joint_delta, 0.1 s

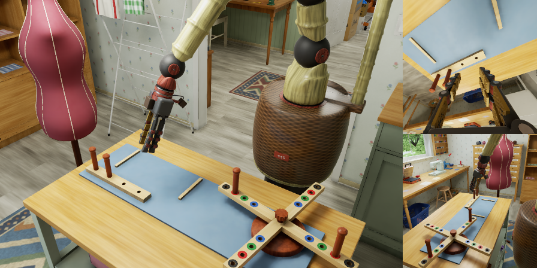R joints 37 13 40 90 12 14 -18, 550 -359 201, 34 -20 -92, 50 87 0, 46. Torso joints 387. Camera 1309 325 875, -72 -44 -54, -52 85 0

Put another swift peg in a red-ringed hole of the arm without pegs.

R531559482442481499531500
